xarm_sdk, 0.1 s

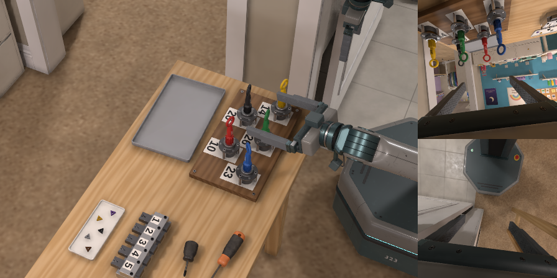R 362 1 781, 0 0 -100, 0 100 0, 128. L 427 593 1028, 96 -18 -24, 18 98 0, 128. Camera 78 1678 2353, 26 -56 -78, -90 -43 0
right.set_servo_cartesian([361.7, 0.9, 781.4, -179.9, -0.1, 180.0])
right.set_gripper_position(850)
left.set_servo_cartesian([427.1, 593.3, 1028.2, -179.4, 76.4, 170.3])
left.set_gripper_position(850)

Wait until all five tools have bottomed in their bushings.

finish()
